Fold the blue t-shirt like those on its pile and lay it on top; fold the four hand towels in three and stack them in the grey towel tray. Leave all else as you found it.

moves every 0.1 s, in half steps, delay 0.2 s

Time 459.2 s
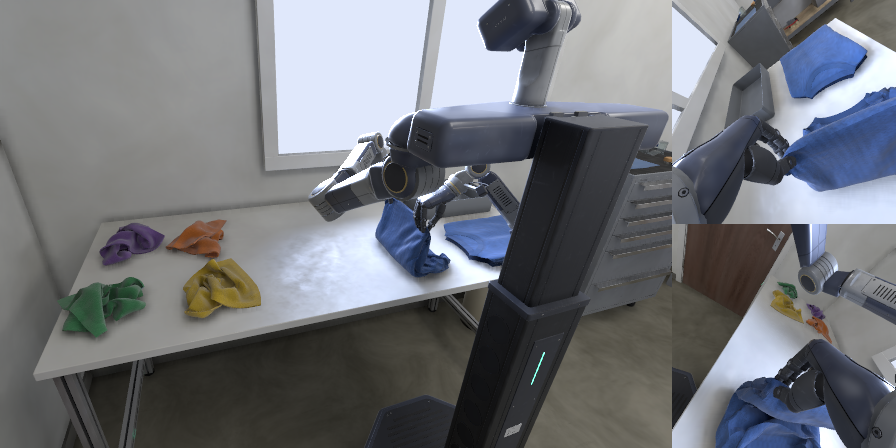C527 R571629502486599498402485485002t514534625i521551626m504552628r487549623l472549610e650633479 L553629555496600498414495449000t521459623i521442626m509446627r487452622l472450610e497598480

hold
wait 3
B500497500
B500487500
B499473500
B498460500
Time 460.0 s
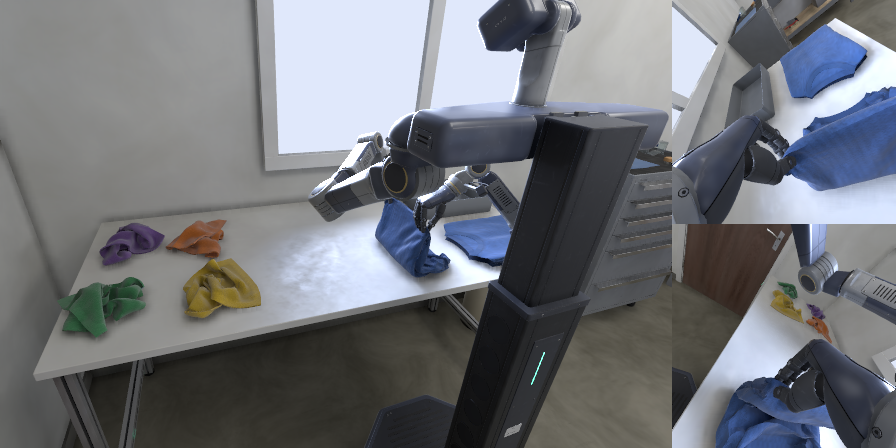C527 R571629502486599498402486485002t514534625i521551626m504552628r487549623l472549610e652633479 L553629555496600498414495449000t521459623i521442626m509446627r487452622l472450610e499598481

B498450500
B498444500
B498442500
B498443501
B498448501
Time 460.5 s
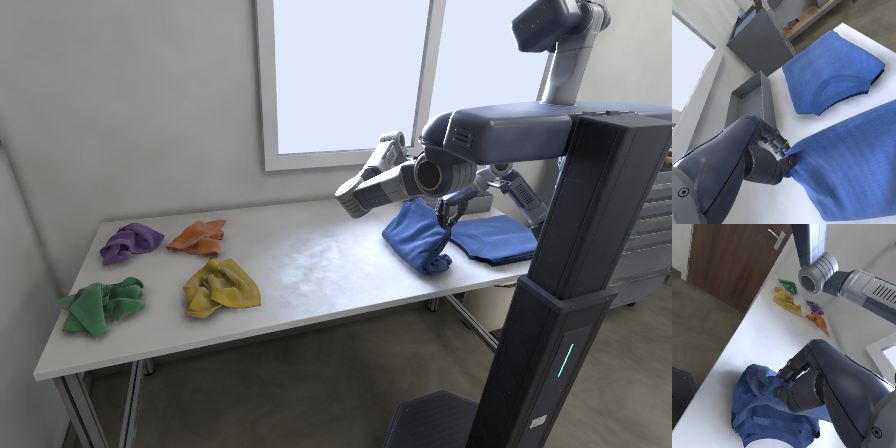C527 R596628510485599498402485485002t514534625i521551626m504552628r487549623l472549610e678633487 L578628563495600498414495449000t521459623i521442626m509446627r487452622l472450610e525598489

B498456500
B499467500
B500480500
hold
hold
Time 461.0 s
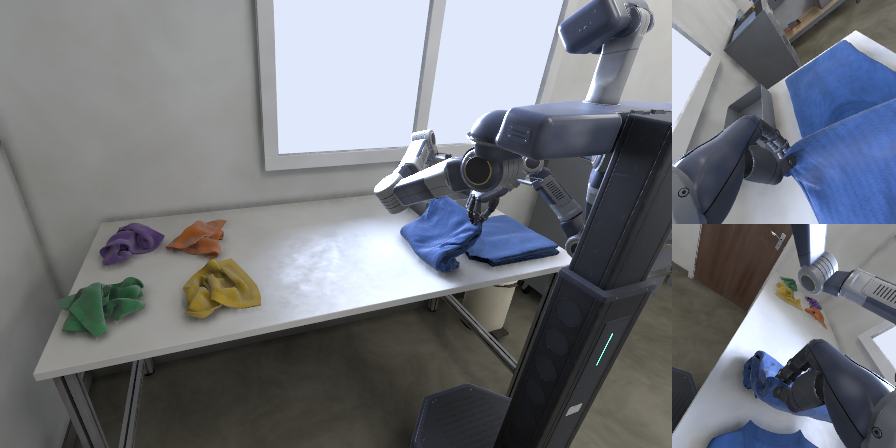C527 R620629518485599497402485485002t514534625i521551626m504552628r487549623l472549610e698633494 L602628570495600497414494449000t521459623i521442626m509446627r487452622l472450610e545598496

hold
hold
hold
hold
hold
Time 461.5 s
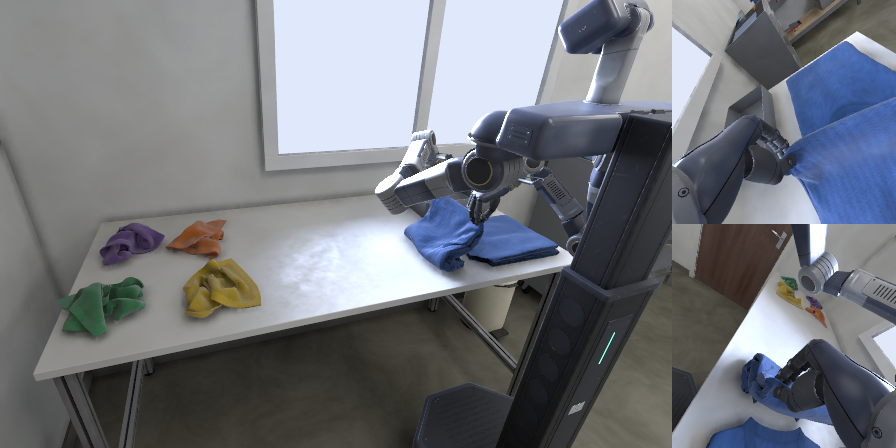C527 R619629518486599498402486485002t514534625i521551626m504552628r487549623l472549610e698633494 L600629570496600498414495449000t521459623i521442626m509446627r487452622l472450610e545598496

hold
hold
hold
hold
hold
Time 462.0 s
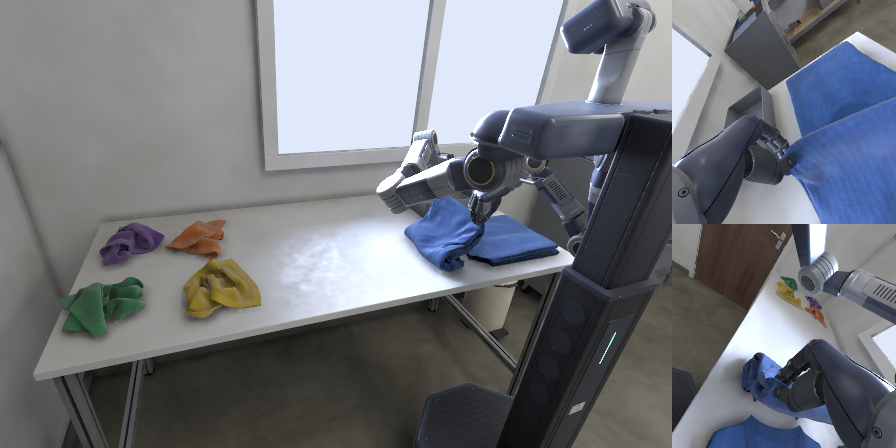C527 R619629518486599498402485485002t514534625i521551626m504552628r487549623l472549610e698633494 L601629570496600498414495449000t521459623i521442626m509446627r487452622l472450610e545598496

hold
hold
B500496500
B499484500
B498469500
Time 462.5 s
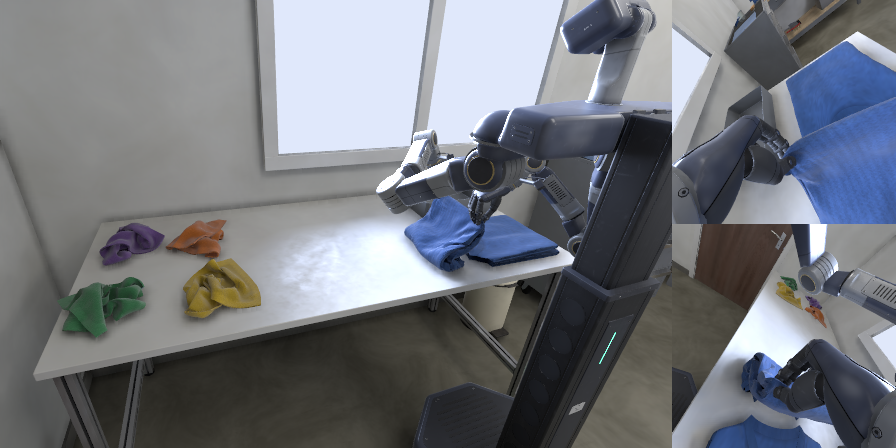C527 R620629518486599498402486485002t514534625i521551626m504552628r487549623l472549610e699633494 L601629570496600498414495449000t521459623i521442626m509446627r487452622l472450610e546598496

B498456500
B498448500
B497445500
B497448500
B498456500
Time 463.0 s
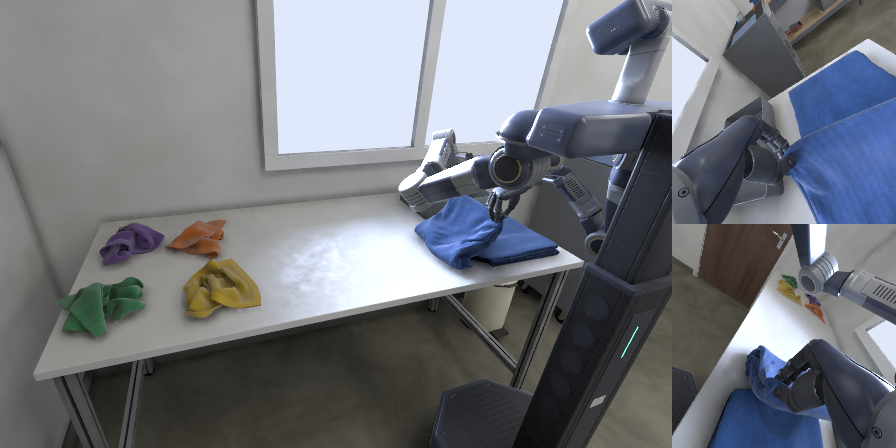C527 R643629525485599497402485485002t514534625i521551626m504552628r487549623l472549610e721634501 L625629578495600497414495449000t521459623i521442626m509446627r487452622l472450610e569598503

B499468500
B499483500
hold
hold
hold
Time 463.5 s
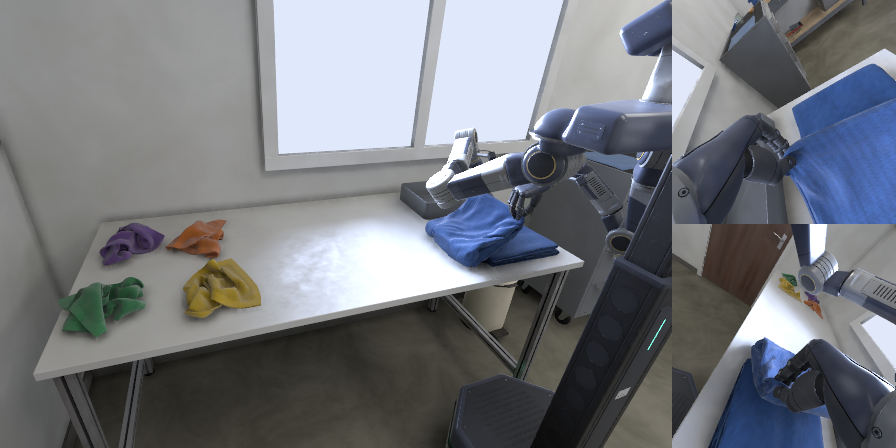C527 R658629530485599497402485485002t514534625i521550626m504552628r487549623l472549610e736633506 L639629582495600497414495449000t521459623i521442626m509446627r487452622l472450610e583598507

hold
hold
hold
hold
hold
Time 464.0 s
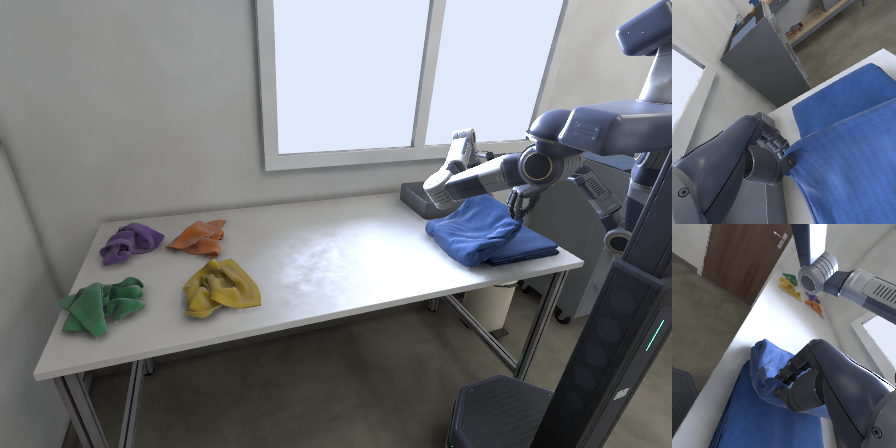C527 R657629529486599497402485485002t514534625i521550626m504552628r487549623l472549610e735633505 L638629582496600498414495449000t521459623i521442626m509446627r487452622l472450610e583598507

hold
R508500500 L508498500
R516500504500500502500 L518498504
R524498506500500504500 L526498506500500502500
R528498508 L530498508498500502500
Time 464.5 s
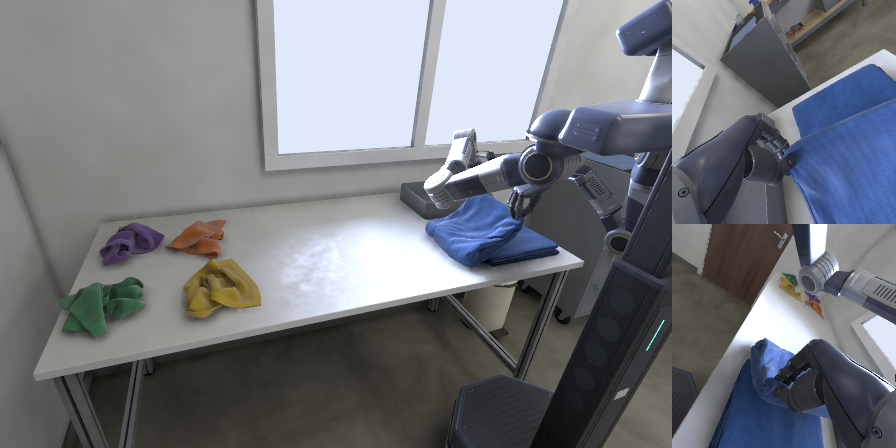C527 R658629530485599498402485485002t514534625i521550626m504552628r487549623l472549610e735634503 L640629582496600497414495449000t521459623i521442626m509446627r487452622l472450610e584598508

R532500507500500502500 L532498509498500502500
R536500509500500504500 L534498509
R536500509500500504500i496473485 L536498509500498502500
R536500507500500504500 L536500509498498504500
R536500509 L536500509
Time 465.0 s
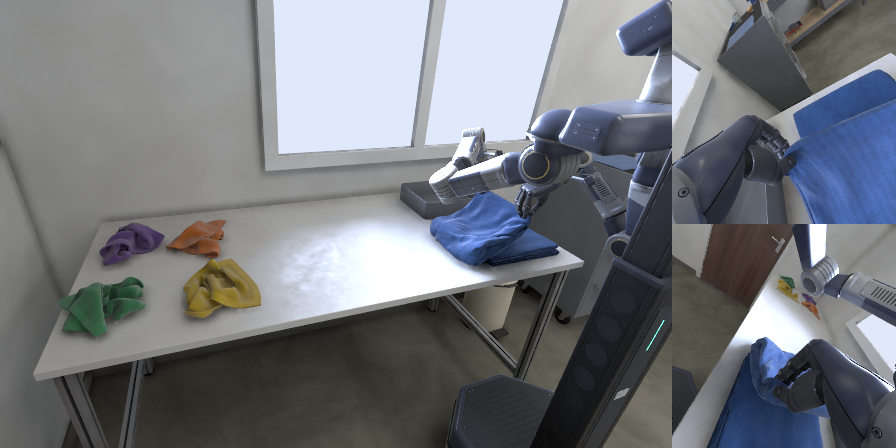C527 R667629533481598497403481485002t514534625i521550626m504552628r487549623l472549610e730635494 L649629585494600496414493449000t521459623i521442626m509446627r487452622l472450610e589596514

R534500509500500502500 L536498509500500502500
R534500509500500504500 L534498509500500502500
R534502509 L534500509
R534506509498498502500 L534502509
R534508507498498504500 L532506507500500502500e524486520
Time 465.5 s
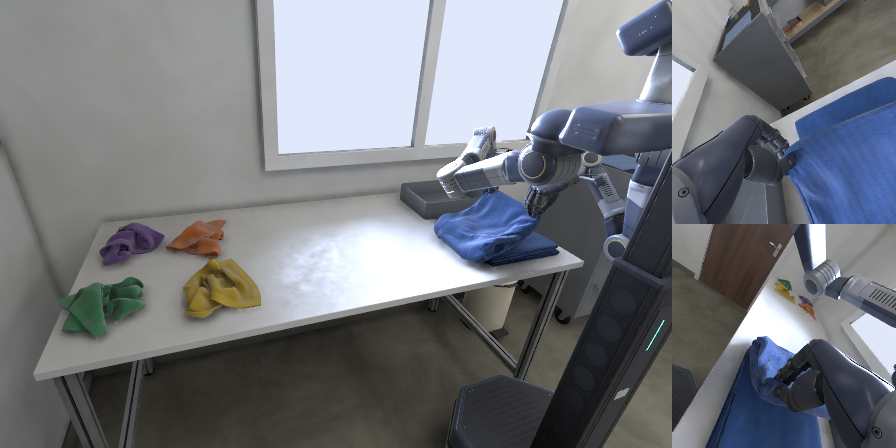C527 R676629536478597497404478485002t514534625i522550626m504552628r487549623l472549610e726635490 L658629588491599495415490449000t521459623i521442626m509446627r487452622l472450610e596593519

R526506506 L526506506
R516504504 L518504504
R512506502500500500500 L512504502
R514506502 L512504502498500500500
R514506504500500502500e508500498 L514506502
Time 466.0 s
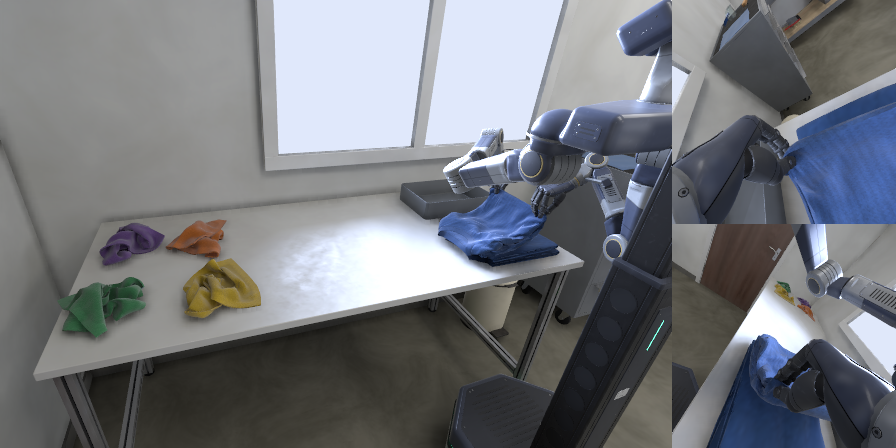C527 R682631538476597496404475484002t514534625i522550626m504552628r487549623l472549610e725635490 L665631591490599495415489449000t521459623i521442626m509446627r487452622l472450610e600591522

R520508506e516500498 L520508504500500502500
R526512508500500504500e522500496 L522510506
R524512506e520500498 L522508506
R518508504e516500500 L516506504
R510504500e510500500 L508502500500500500500
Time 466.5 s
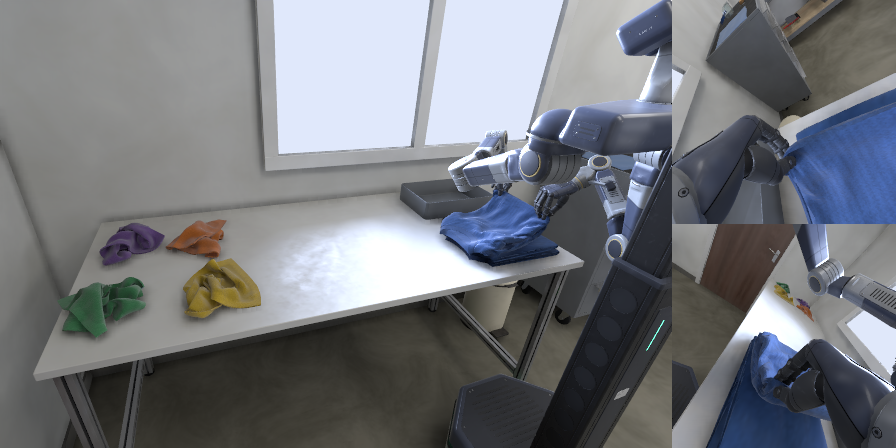C527 R688633540473596496405473484002t514534625i522550626m504552628r487549623l472549610e728635489 L670633592489599494415487449000t521459623i521442626m509446627r487452622l472450610e605591524

R502500498 L502500498
hold
hold
hold
hold
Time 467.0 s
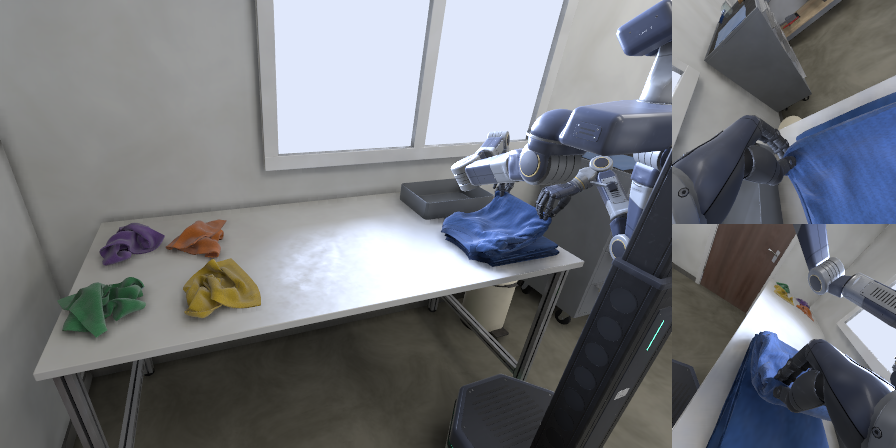C527 R689634541474596496405473484002t514534625i522550626m504552628r487549623l472549610e730635489 L671634593489599494415487449000t521459623i521442626m509446627r487452622l472450610e607590524

R500500498500500502500
L498498498
R500500496
Rm501482489
hold
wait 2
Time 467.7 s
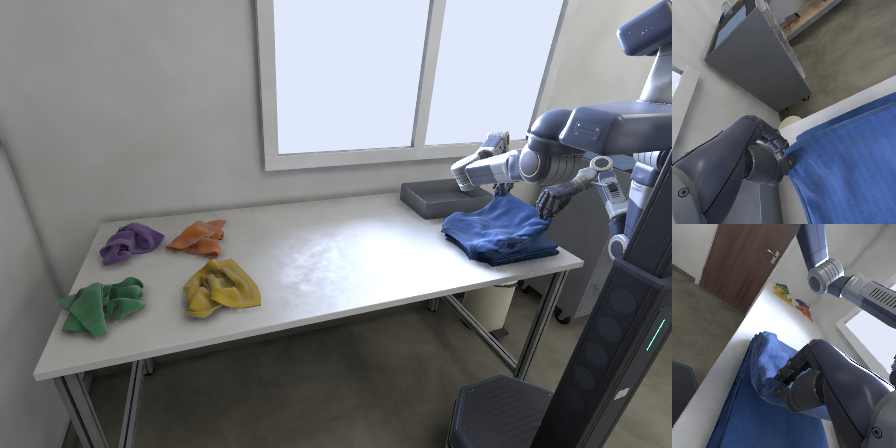C527 R689634541473596496405472484002t514534625i522550626m504552628r487549623l472549610e729635489 L671634593489599494415487449000t521459623i521442626m509446627r487452622l472450610e606590524

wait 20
R502506498498500498500 L502504498
R504512498496500496500 L504510498
R506518498496500492500 L508516498
R508524498494500490500 L510520500
R508526500492500490500 L512524502
R510526500492500490500 L514526502
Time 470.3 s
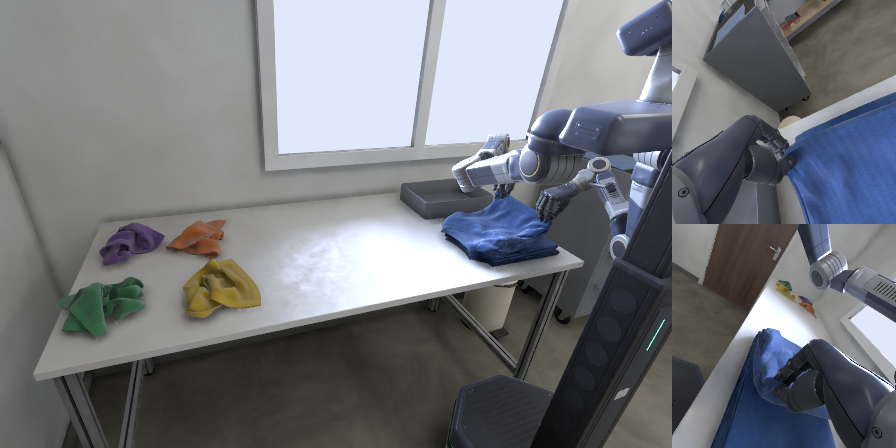C527 R690638541478597492404477485002t514534625i522550626m504552628r487549623l472549610e731635489 L672637593489599493415487449000t521459623i521442626m509446627r487452622l472450610e608592524

R514526502494500490500 L516526502
R514526502494500492500 L516524502
R514526502492500492500 L514522502
R516524502494500492500 L516522502
R516520504494500492500 L516522502
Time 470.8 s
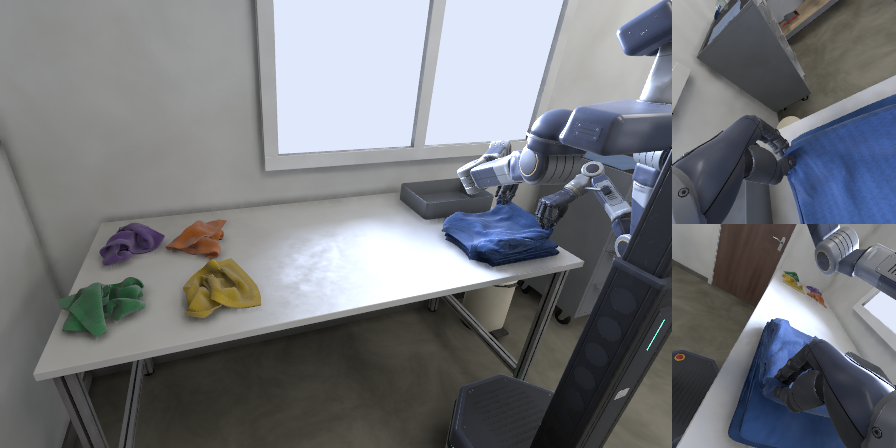C527 R694645542486598484402484487002t514534625i522550626m504552628r487549623l472549610e736634491 L677645594489599493415487449000t521459623i521442626m509446627r487452622l472450610e613593524

R516518502494502492500 L516520502
R514516502496502494500 L512516502
R510512500498500494500 L508510500
L504504498
hold
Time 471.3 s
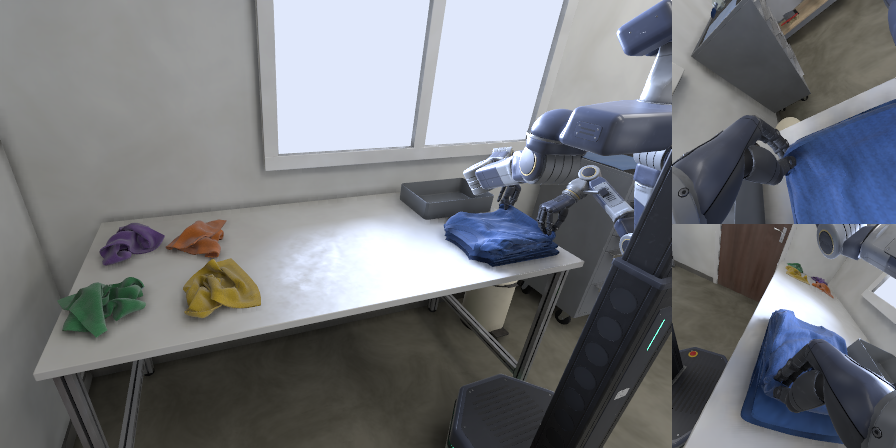C527 R698650543492598480401490488002t514533625i522550626m504551628r487549623l472549610e740634492 L680650595489599493415487449000t521459623i521442626m509446627r487452622l472450610e618594525

hold
hold
L498498498
hold
R498500496
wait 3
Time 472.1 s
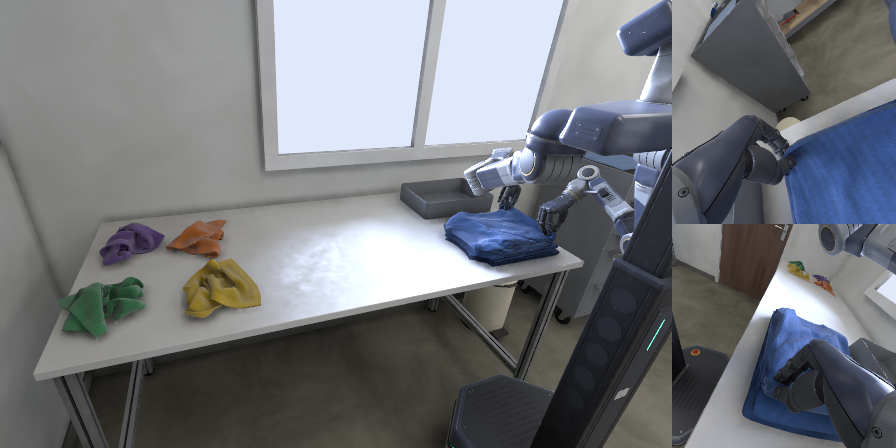C527 R698650543493598480401490488002t514533625i522550626m504551628r487549622l472549610e740634492 L681650595489599494415487449000t521459623i521442626m509446627r487452622l472450610e618594525

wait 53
Rt507545476i496474486m501483490 Lt501462478m496515492
Rt505533485i498486493m500493494r500506500l499506501 Lt498475487i499515493m496506495r500493501l498493501
Rt502506497i499511501m499511498r499521502l497519501 Lt495503499i499495499m495490499r499483501l498483501
Rt501484500i500523501m500526500r498529501l499526500 Lt494524502i500482500m496478499r499474500l499476500
Rt501477500i497525499m501521499r501518499l501523499 Lt495528501i499480500m498481499r501481499l501479499
Rt500478501i498520498m501516499r502508497 Lt497524501i500484500m499485500l501489499
Rt500492500i499508499m500505499r502504498l502506499 Lt499509500i500494500m500494500r501493499l502493499
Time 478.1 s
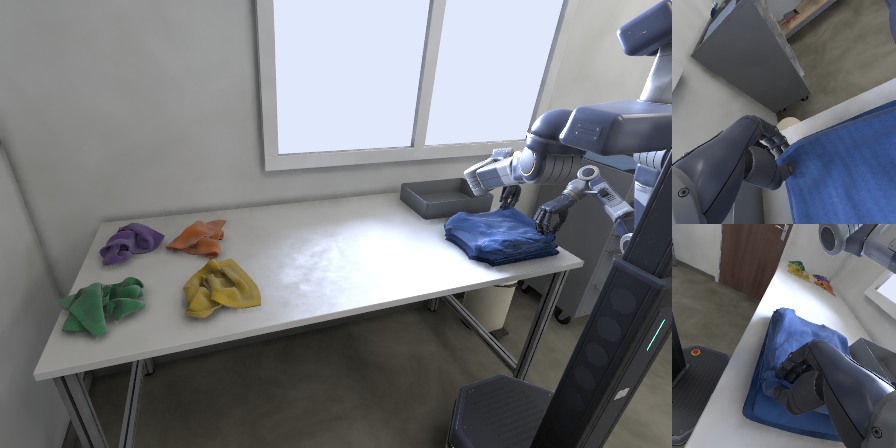C527 R698650543493598480401490488035t515522624i522571626m504573627r486575623l471575610e740634492 L681650595489599494415487449036t515477625i521427626m504428625r487428622l471426610e618594525

Lt500501500i500499500
Rt500502500r500502500 Li500501500
Ri500499500
hold
Lt500499500
hold
R498498496 L500496498
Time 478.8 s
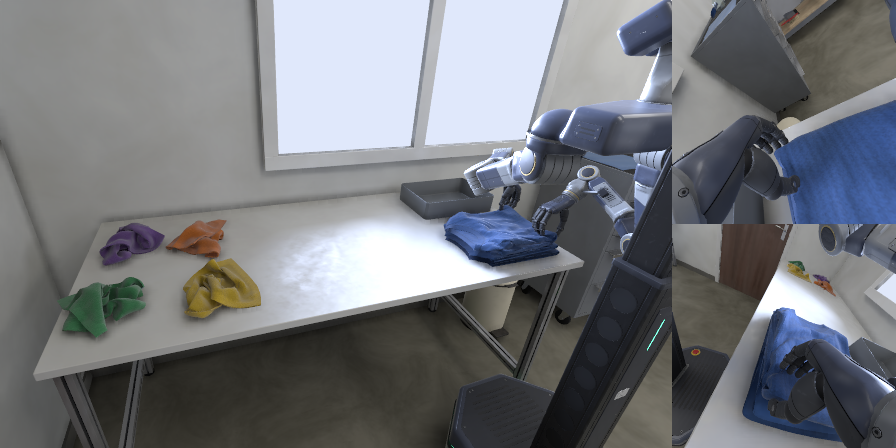C527 R698650543493598480401490488048t515515624i521578625m504578626r487579621l473581609e740634492 L681650595489599494415487449049t515485624i521421625m504422625r488421621l473419609e618594525

R498496496
R500494496 L502494498
R500494496 L502494498
R500494498 L502492498
R498494498 L500492498
R498492496 L500490498
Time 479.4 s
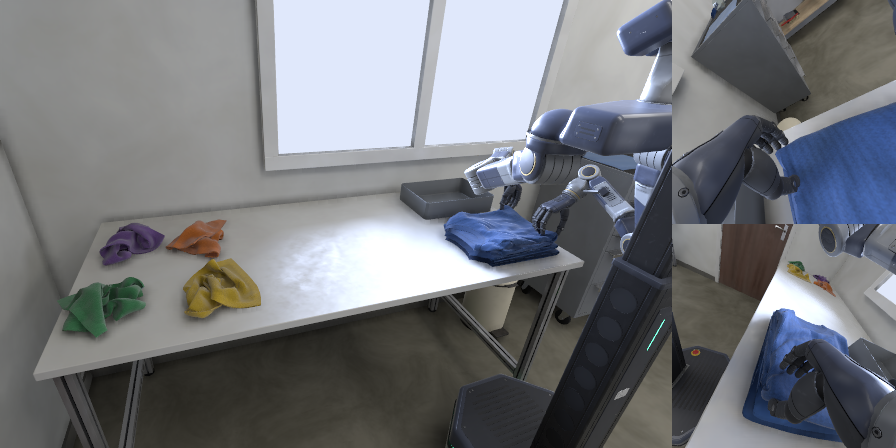C527 R698649543493598480401491488048t515515624i521578625m504578626r487579621l473581609e741633492 L681649596489599493415487449048t515485624i521421625m504422625r488421621l473419609e618594525

R500492496 L500490498
R500492498 L500490498
R500492498 L500492498
R498492496 L500492496
R498494496 L500492496
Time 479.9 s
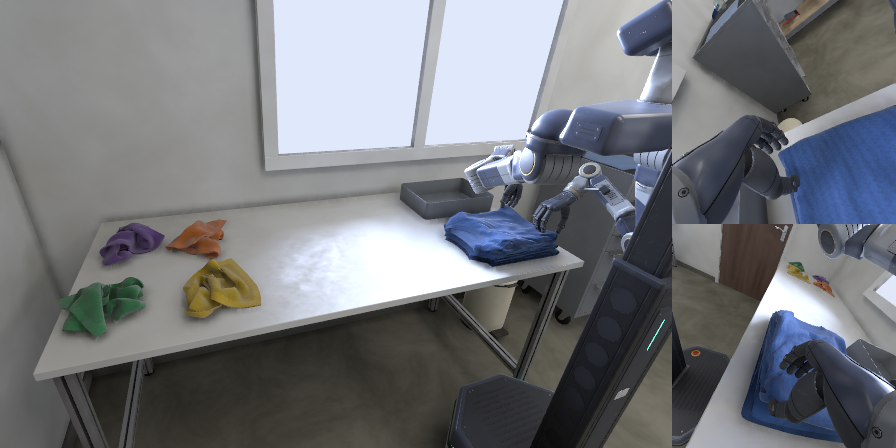C527 R698647543493598480401491488048t515515624i521578625m504578626r487579621l473581609e742633494 L682647596489599494415487449048t515485624i521421625m504422625r488421621l473419609e618593526

hold
hold
hold
R500494498 L498494498e500488504
R500482498e508480504 L498482498e500476504
R498466496e508466504 L498464496e502464502
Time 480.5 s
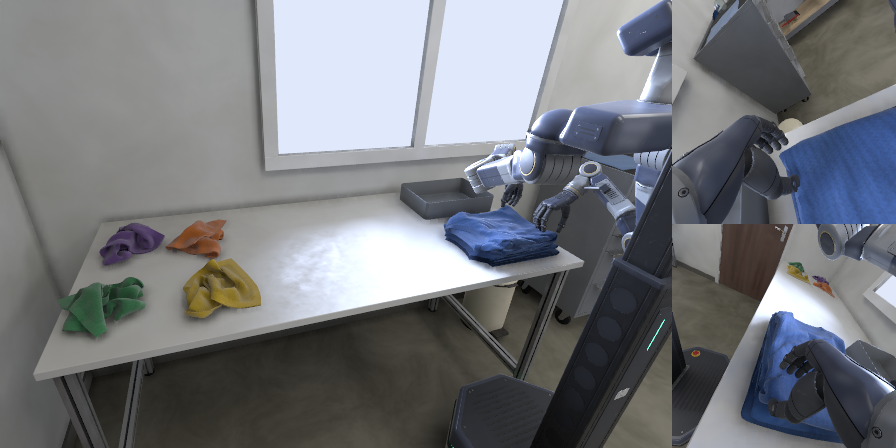C527 R698646543493598480401490488048t515515624i521578625m504578626r487579621l473581609e743633494 L682646596489599493415487449048t515485624i521421625m504422625r488421621l473419609e618592526

R498452496500500500500e508458506 L500452496e502456502
R500446496e510456508 L498446496500500500500e502452502
R500454498e506458506 L498452496e502456502
R498460498e502460502 L498458498e502460500
R498464498e498460500 L498464498e504460500
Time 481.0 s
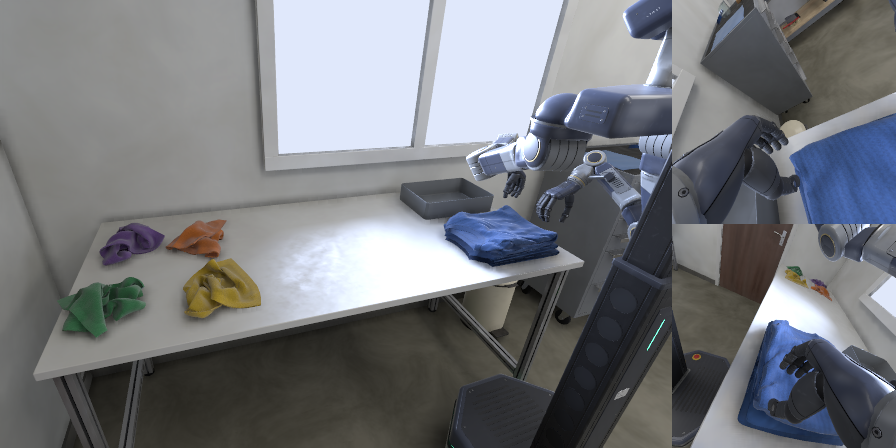C527 R698634543493598480401490488048t515515624i521578625m504578626r487579621l473581609e745622495 L682634596489599493415487449048t515485624i521421625m504422625r488421621l473419609e617580526

R498474496e492464494 L500474498e506466498
L500490496
hold
R500500498
hold
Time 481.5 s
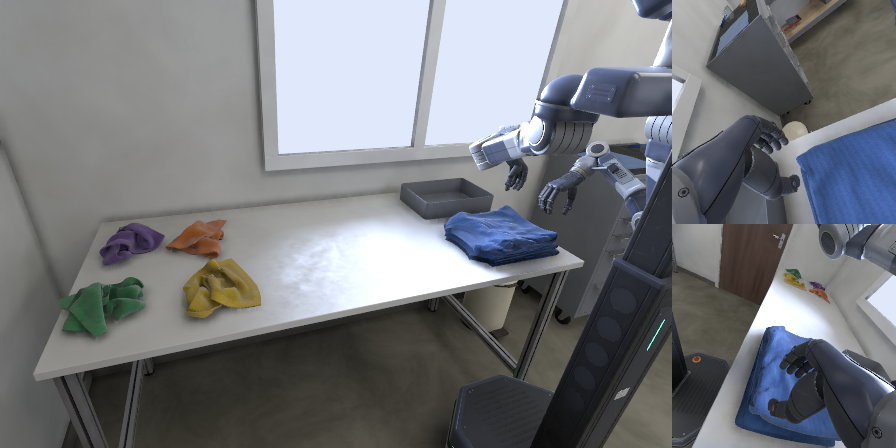C527 R698629543493598480401490488048t515515624i521578625m504578626r487579621l473581609e743615494 L682629596489599493415487449048t515485624i521421625m504422625r488421621l473419609e618574526

hold
B501501501
B503504505
B508510513
B513517521
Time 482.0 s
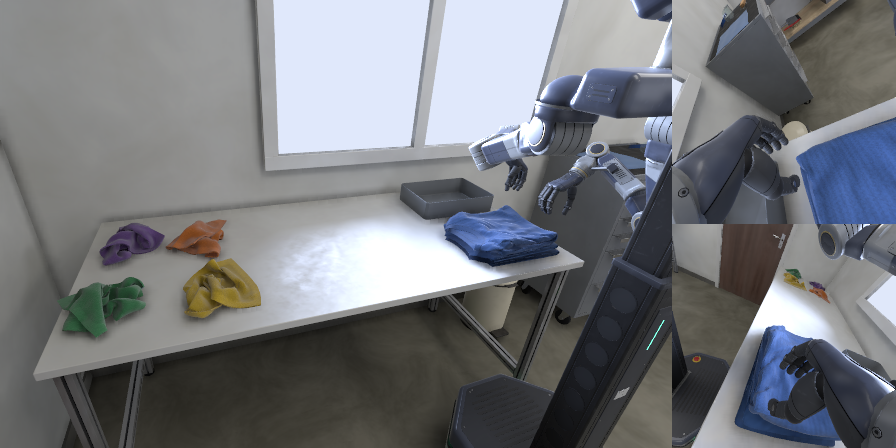C527 R697629543493598480401490487048t515515624i521578625m504578626r487579621l473581609e742615495 L680629596489599493415487449048t515485624i521421625m504422625r488421621l473419609e617574526

B517523529
B521529536
B525534542
R500498496500500500500 B528539548
B531543553
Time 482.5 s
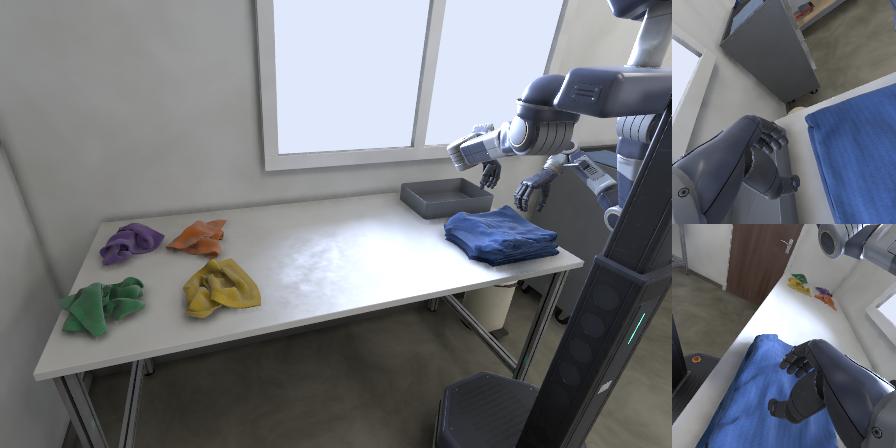C527 R670629549495598479403490476048t515515624i521578625m504578626r487579621l473581609e721615506 L647629599490599492422487439048t515485624i521421625m504422625r488421621l473419609e592574522

B534547558
B536550563
B537553566
B538556568
R500498494 B539558570
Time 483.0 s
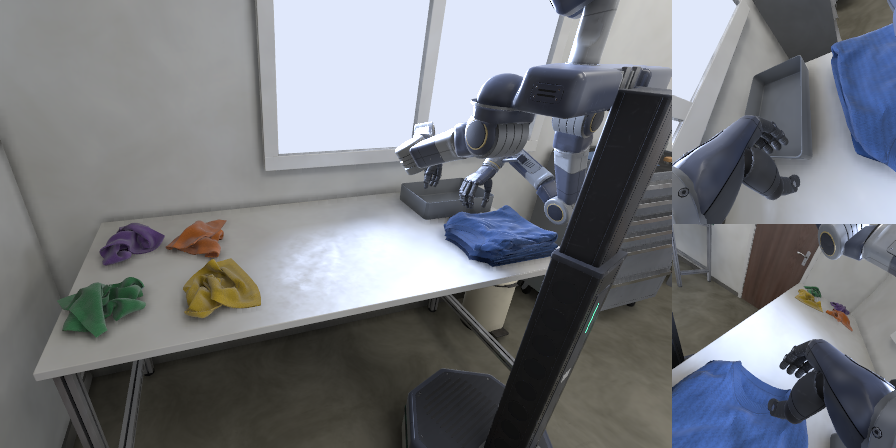C527 R618629551500598478411490455048t515515624i521578625m504578626r487579621l473581609e677615521 L584629595492599490438487423048t515485624i521421625m504422625r488421621l473419609e548574507

B540558572
B540558572
B540557570
B539555568
B537553566
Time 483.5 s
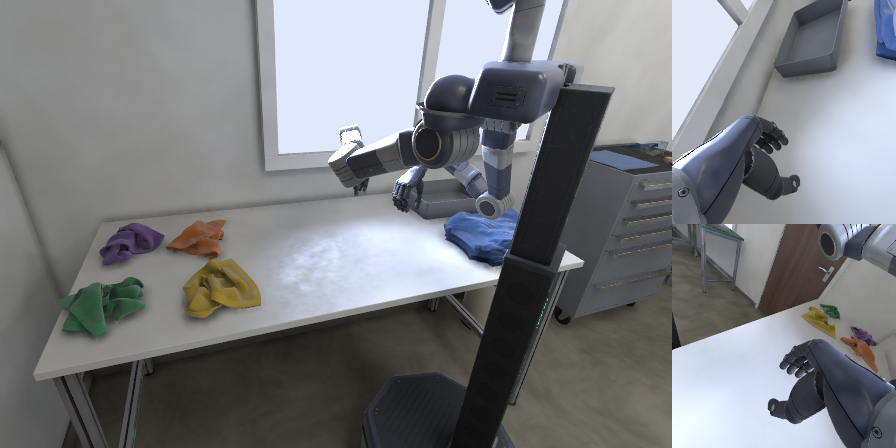C527 R557629538506598479427490432048t515515624i521578625m504578626r487579621l473581609e622615524 L512629571495599488461487409048t515485624i521421625m504422625r488421621l473419609e502574477

B535551563
B534548559
B531543554
B528539548
B525534542
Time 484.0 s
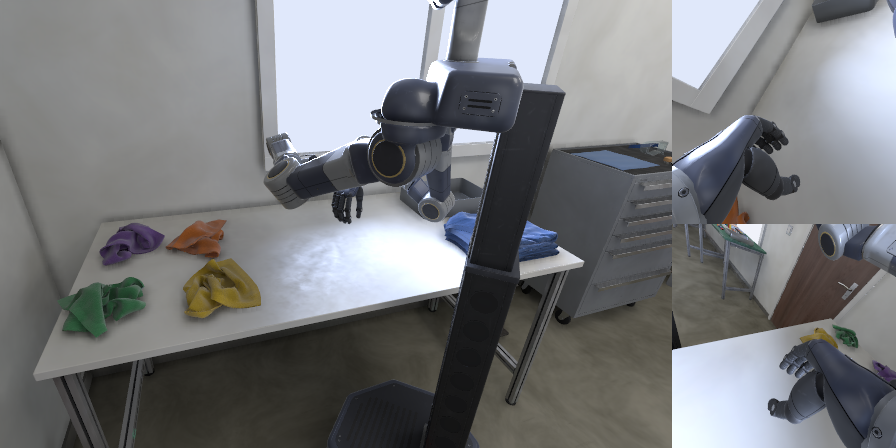C527 R509629513511598481445490417048t515515624i521578625m504578626r487579621l473581609e576615516 L458629535498599487483487402048t515485624i521421625m504422625r488421621l473419609e470574441

B521528536
B517522529
B513517521
B508511514
B504505506
